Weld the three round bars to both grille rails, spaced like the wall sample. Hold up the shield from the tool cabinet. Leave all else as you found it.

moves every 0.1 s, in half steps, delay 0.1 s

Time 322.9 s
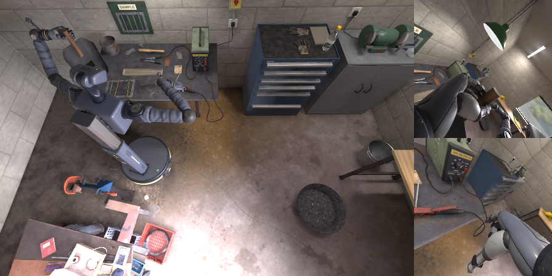C565 R443812486500600500587500549072t515488623i515605624m506544574r490540566l479539560e466772403 L282713525579500439439500421022t515472624i520435625m504435625r486436622l472440609e217788508

B500500428
L502498498 B500500424
B500500421
B500500420
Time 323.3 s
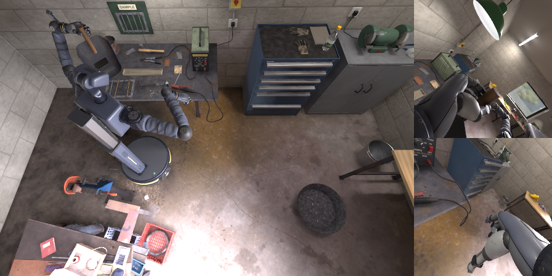C565 R454812462500600500595500531072t515488623i515605624m506544574r490540566l479539560e461772379 L303713531566500425425500434022t515472624i520435625m504435625r486436622l472440609e234788525

B500500418
R500500498 B500500416
B500500415
B500500416
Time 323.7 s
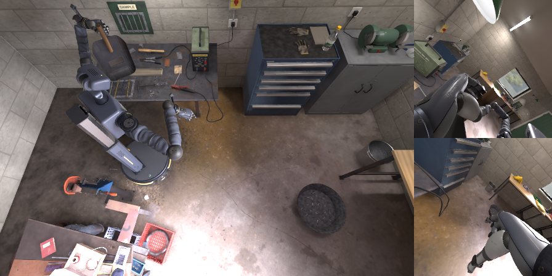C565 R460812429500600500600500507072t515488623i515605624m506544574r490540566l479539560e447772347 L331713533546500411411500454022t515472624i520435625m504435625r486436622l472440609e262788544

R500500498 B500500417
B500500419
B500500421
B500500424
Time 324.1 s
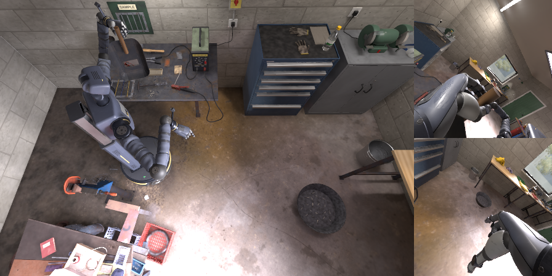C565 R458812391500600500598500479072t515488623i515605624m506544574r490540566l479539560e419772313 L362713527519500402402500481022t515472624i520435625m504435625r486436622l472440609e304788558

B500500427
B500500432
B500500437
B500500442
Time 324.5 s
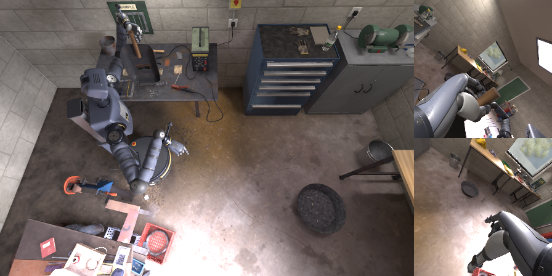C565 R449812364500600500591500458072t515488623i515605624m506544574r490540566l479539560e395772296 L385713517498500400400500502022t515472624i520435625m504435625r486436622l472440609e333788559

B500500447
L498498500 B500500454
R500500502 Lt505464485m500510496r501507497 B500500460
L496498501 B500500467
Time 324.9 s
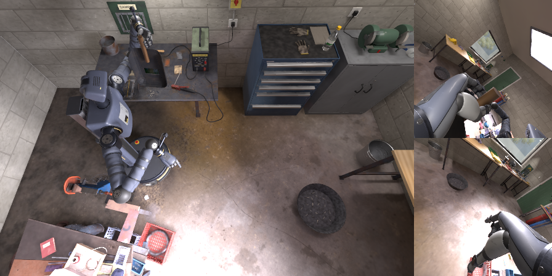C565 R439812345500600500584500445072t515488623i515605624m506544574r490540566l479539560e377772288 L399713507483500402402500517022t515472624i520435625m504435625r486436622l472440609e353788557

B500500474
B500500482
Li500521492r501505498 B500500489
R500498502 L498498502
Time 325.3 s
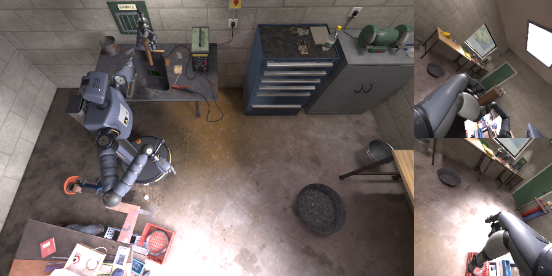C565 R433812338500600500580500439072t515488623i515605624m506544574r490540566l479539560e370772285 L404713502476500403403500524022t515472624i520435625m503436625r487436621l472440609e360788555

B504500499
B510500500
B517500500
B523500500
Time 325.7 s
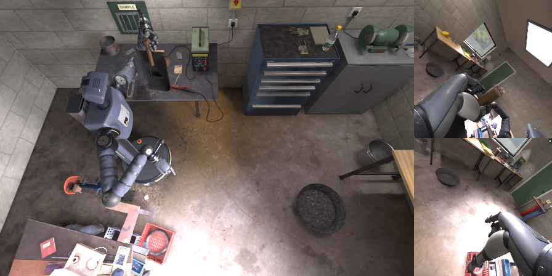C565 R434811338500600500579500439072t515488623i515605624m506544574r490540566l479539560e371772285 L406712501475500403403500525022t515472624i521435625m504436625r487436621l472440609e363788555

B530500499
R502502500 B536500499
B542500499
B547500498
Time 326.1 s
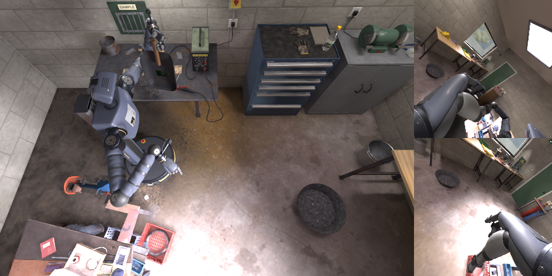C565 R447812338500600500579500439072t515488623i515605624m506544574r490540566l479539560e383772285 L419712502475500403403500525022t515472624i521436625m504436625r487436621l472440609e376788555

B552500498
B557500498
B561500498
B565500498
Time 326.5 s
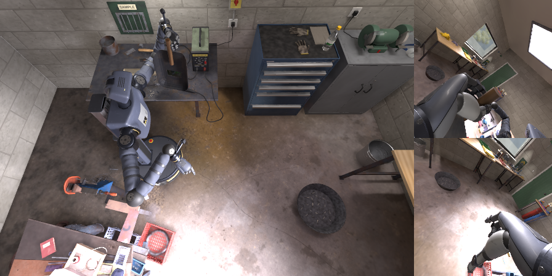C565 R469812338500600500579500438072t515488623i515605624m506544574r490540566l479539560e405772286 L442712502475500403403500525022t515472624i521436625m504436625r487436621l472440609e399788556

B567500498
B570500498
B571500497
B573499497
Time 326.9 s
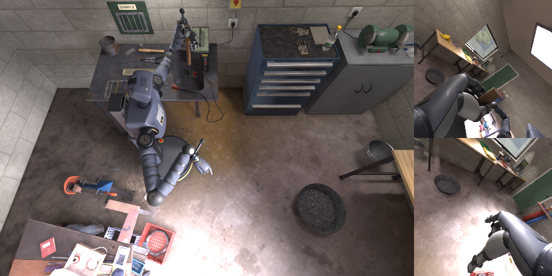C565 R497812339500600500578500438072t515488623i515605624m506544574r490540566l479539560e433772287 L471712503474500403403500526022t515472624i521436625m504436625r487436621l472440609e429788557

B573499497
Lt503464484i499520492 B573500499
B572500500
B571500499
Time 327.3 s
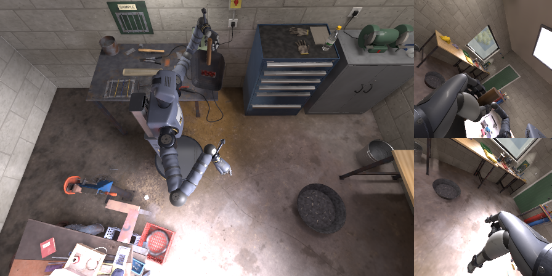C565 R532812339500600500578500437072t515488623i515605624m506544574r490540566l479539560e472772287 L508712503473500404404500527022t515472624i521436625m503436625r487436621l472440609e469788558

B569500498
B566500498
B563500497
B559500498
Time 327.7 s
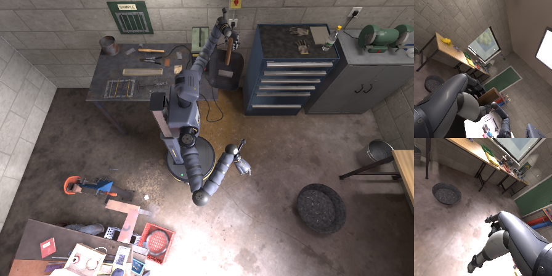C565 R558812339500600500578500437072t515488623i515605624m506544574r490540566l479539560e493772288 L535713503473500404404500527022t515472624i521436625m503435625r487436621l472440609e492788558

B555500498
B550500498
B545500498
B539500499
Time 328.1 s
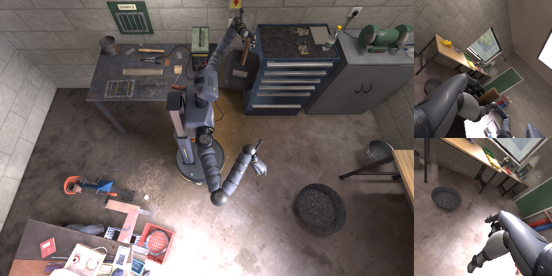C565 R582812339500600500577500436072t515488623i515605624m506544574r490540566l479539560e517772288 L559713503472500404404500528022t515472624i521436625m503435625r487436621l472440609e517788558

B534500499
B528500499
B521500499
B514500500
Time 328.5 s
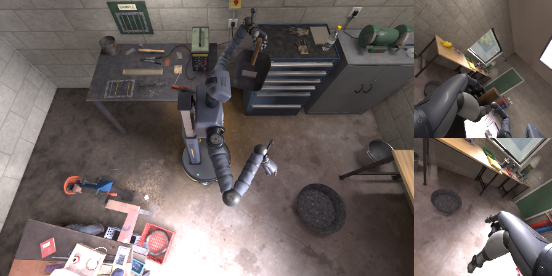C565 R597812338500600500577500436072t515488623i515605624m506544574r490540566l479539560e531772288 L575713503472500404404500528022t515472624i521436625m503435625r487435621l472440609e533788558

B507500500
hold
hold
L496498499r500505499
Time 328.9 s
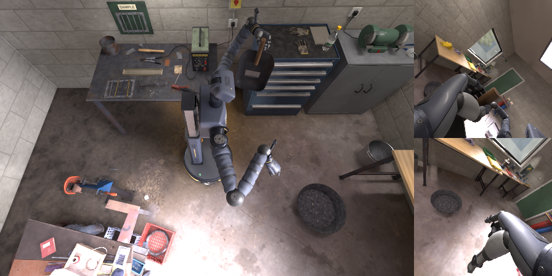C565 R601812338500600500577500436072t515488623i515605624m506544574r490540566l479539560e535772288 L579713503472500404404500528022t515472624i521436625m503435625r487435621l472440609e537788558

hold
hold
hold
hold
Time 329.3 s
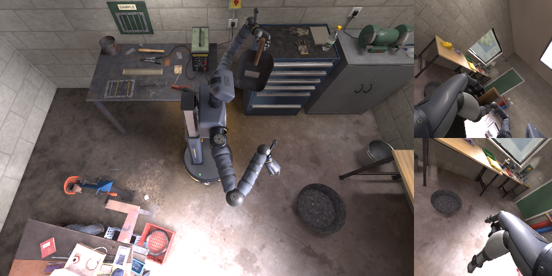C565 R601812338500600500577500436072t515488623i515605624m506544574r490540566l479539560e535772288 L578713503472500404404500528022t514472624i521436625m503435625r486435622l472440609e537788558

hold
B502500502
B507500506
B514500513
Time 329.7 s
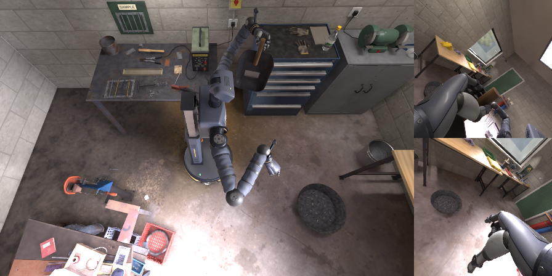C565 R601812339500600500577500436072t515488623i515605624m506544574r490540566l479539560e537772288 L578712503472500404404500528022t514472624i521436625m503435625r486435622l472440609e537788558

B521500521
B528501528
B536501535
R503500504 B542502540
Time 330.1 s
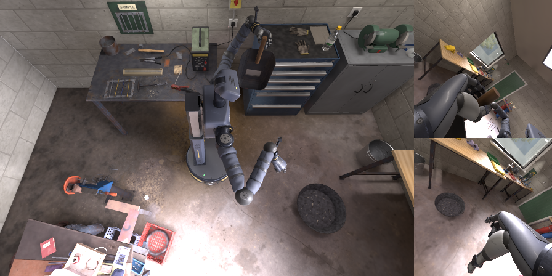C565 R614812345500600500580500441072t515488623i515605624m506544574r490540566l479539560e552772291 L582712508477500403403500523022t514472624i521436625m503435625r486435622l472440609e537788561

L502500502 B548502545
B553502550
B558503554
B562504560
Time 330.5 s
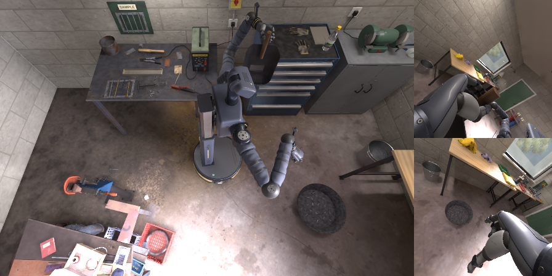C565 R648812366500600500589500454072t515488623i515605624m506544574r490540566l479539560e602772305 L591712522493500400400500507022t514472624i521436625m503435625r486435622l472440609e539788568

R502500502 B565504562
L499500504 B568504563
B570504566
Lt505464485r501506498 B572505568
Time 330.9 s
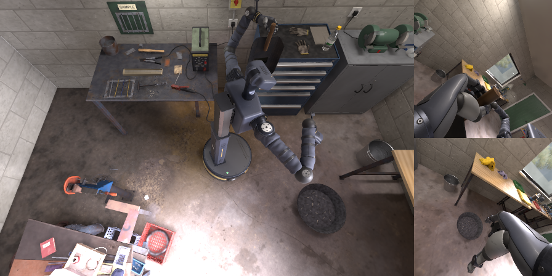C565 R681812395500600500595500469072t515488623i515605624m506544574r490540566l479539560e639772324 L598713539510500400400500490022t514472624i521436625m503435625r486435622l472440609e539788575

B572505568
B572505567
B570505566
B568505564
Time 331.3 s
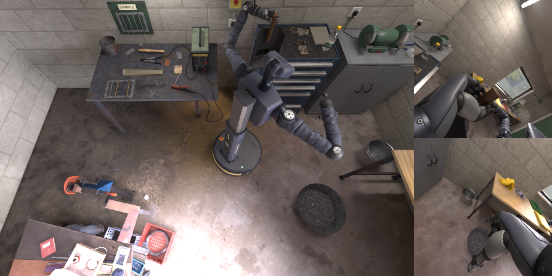C565 R718812443500600500600500492072t515488623i515605624m506544574r490540566l479539560e699772369 L604713564533500405405500467022t515472624i521436625m503435625r487435622l472440609e537788586

B566504561
B563504557
B559504555
B554503551
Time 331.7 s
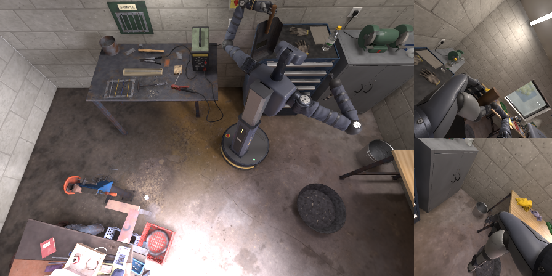C565 R738812487500600500599500511072t515488623i515605624m506544574r490540566l479539560e733772410 L604713585550500413413500450022t515472624i521436625m503435625r487435622l472440609e535788593

B548503544
B542502539
R497498494 L497496494 B536502534
B530502527
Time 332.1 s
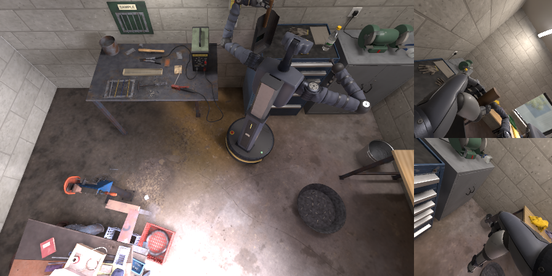C565 R748812521500600500597500525072t515488623i515605624m506544574r490540566l479539560e752772442 L601713600561500421421500439022t515472624i521436625m503435625r487436622l472440609e532788598

B523501520
L499498496 B516501511
R499498494 B508501505
L501496492
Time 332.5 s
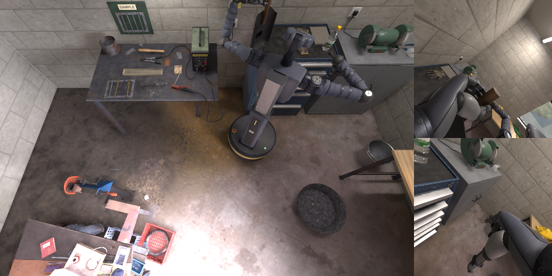C565 R750812536500600500595500530072t515488623i515605624m506544574r490540566l479539560e757772453 L600713606565500424424499435022t515472624i521436625m503435625r487436622l472440609e531788600

hold
hold
R500500500
hold
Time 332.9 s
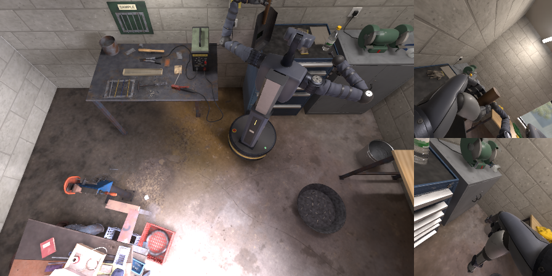C565 R750812535500600500595500530072t515488623i515605624m506544574r490540566l479539560e758772453 L600712605565500424424500435022t515472624i521436625m503435625r487436622l472440609e531788601

hold
hold
hold
L522502501502508500500 B500500500
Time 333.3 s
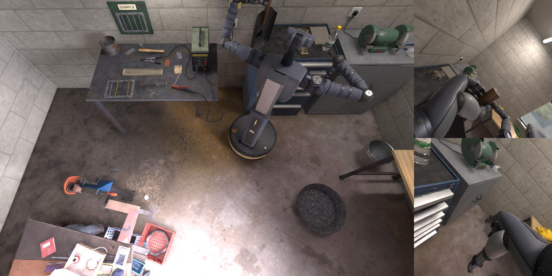C565 R750812536500600500595500530072t515488623i515605624m506544574r490540566l479539560e758772453 L600713606566500424424500434022t515472624i521436625m503435625r487436622l472440609e531788601

L546506507502518502500
L571512513502526502500
L590514516504532501500
L601516515506536501500
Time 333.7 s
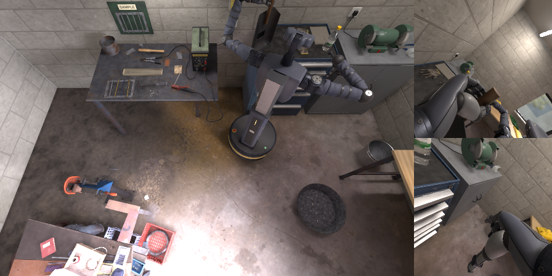C565 R750812536500600500595500530072t515488623i515605624m506544574r490540566l479539560e758772454 L608714607556502417417500444022t515472624i521435625m503436625r487436621l472440609e537787606

L603516512506536501500
L601516511507536503500
L599514511505536503500
L601514511504536501500
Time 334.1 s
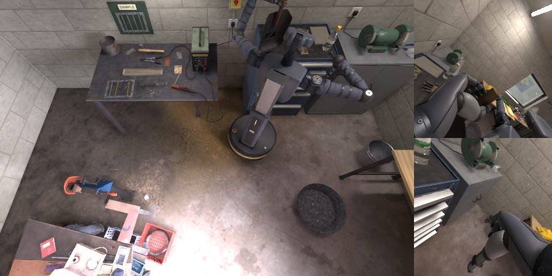C565 R750812536500600500595500530072t515488623i515605624m506544574r490540566l479539560e758772454 L629718610531506405405501469022t515472624i521436625m503435625r487436622l472440609e562785618

L599518511506534501500
L586528507506530501500
L565540502504524501500
L533548493504512501500
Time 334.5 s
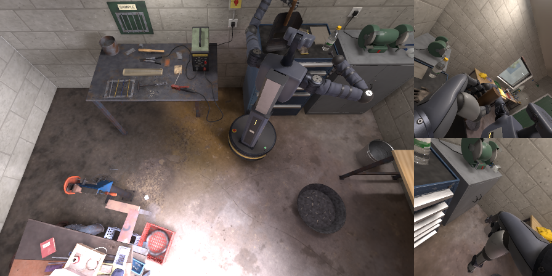C565 R751812536500600500595500530072t515488623i515605624m506544574r490540566l479539560e758772454 L651725612503511401400500497022t515472624i521436625m503435625r487435622l472440609e590781621

L507550477508502501500
L494536450516500500500
L496520424524500500500
L500514409529500502500
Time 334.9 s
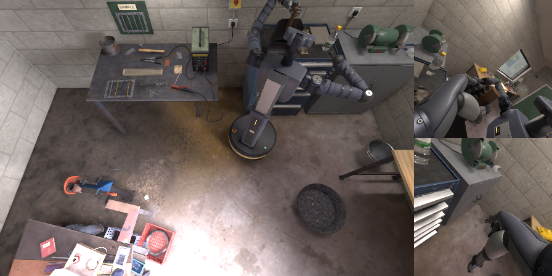C565 R750812536500600500595500530072t515488623i515605624m506544574r490540566l479539560e758772454 L653734605500519402400501501022t516472624i521436625m504435625r487436622l472440609e588787620

L504518408529498502500
L505526414529498502500e482498501
L502532419529500504500
L500540421531500503500
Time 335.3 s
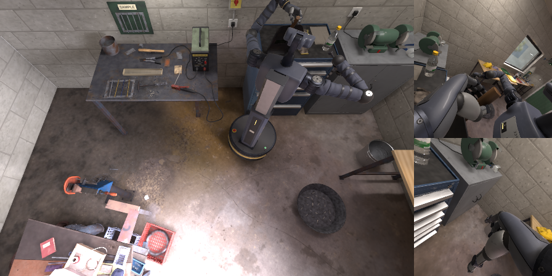C565 R750812535500600500595500530072t515488623i515605624m506544574r490540566l479539560e758772453 L653737584500539408400501500021t518472624i522435625m504436625r487436621l472440609e585787620

L500542423531500501500
L500546423533500501500
L501552427533498501500t501464484m501510496
L500560445535498501500
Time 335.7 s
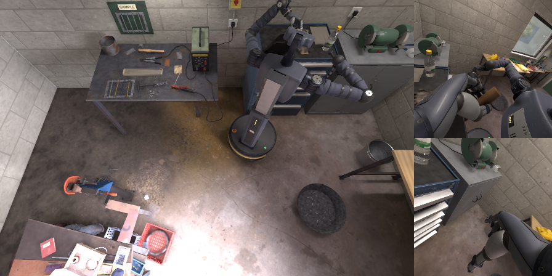C565 R750812536500600500595500530072t515488623i515605624m506544574r490540566l479539560e758772453 L653748568500560420400500501022t517472624i521435625m503436625r487437621l472440609e585786621

L499568468536500500500
L500574498536500500500
L499576522535498501500
L500574536531498501500
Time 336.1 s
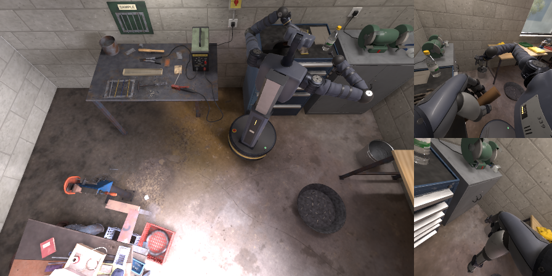C565 R750812536500600500595500530072t515488623i515605624m506544574r490540566l479539560e758772453 L653761563500577437400500501021t517472624i521435625m504436625r487437621l472440609e583786620

L499570543528500500500
L499566545524500500500
L499562547522500501500t499464484i499522492
L499558549522500499500
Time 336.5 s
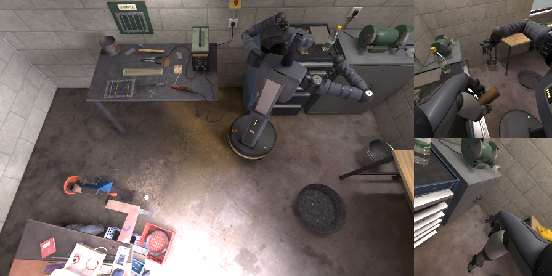C565 R750812536500600500595500530072t515488623i515605624m506544574r490540566l479539560e758772453 L653777572500589455400500500021t517471624i521435625m504436625r487437621l472440609e577791619

L499558549520500499500
L499556547520500499500
L499554545518500499500
L500552540516500500500
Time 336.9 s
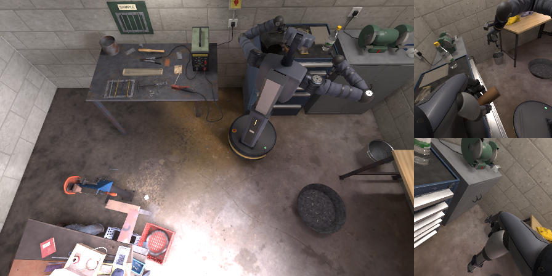C565 R750812536500600500595500530072t515488623i515605624m506544574r490540566l479539560e758772453 L653792584500596471400500500021t517471624i521434625m504435625r487437621l472440609e568797616

L500550538516500500500t498465485r501504499
L500546536516500500500
L499542535514500498500
L499540533512500498500
